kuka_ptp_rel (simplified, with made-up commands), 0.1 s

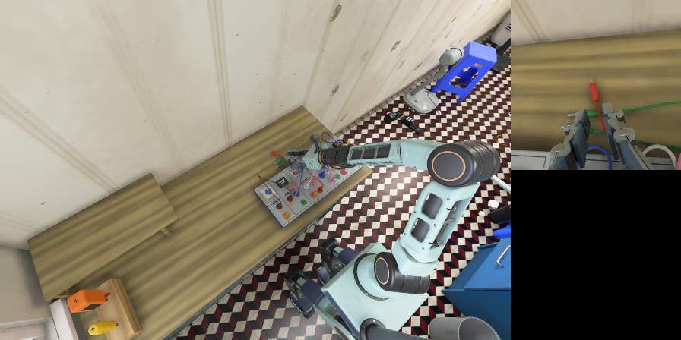R joints 41 26 23 125 113 17 32, 582 -82 64, 68 19 -71, 27 -96 1, 20. Torso joints 311. Base. Camera 248 396 952, 36 -30 -88, -58 -81 4

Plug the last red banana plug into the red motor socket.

PTP_REL {A1 -1.33, A2 1.37, A3 -0.61, A4 -1.29, A5 1.38, A6 -0.37, A7 -1.08}
